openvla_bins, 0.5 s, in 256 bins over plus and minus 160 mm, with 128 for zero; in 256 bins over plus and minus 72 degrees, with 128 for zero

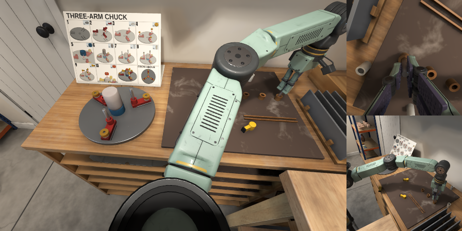R 458 -115 607, 0 63 78, -91 32 -26, 9. Camera 1338, 0 -63 -78

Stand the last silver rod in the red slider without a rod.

106 100 93 128 128 128 0
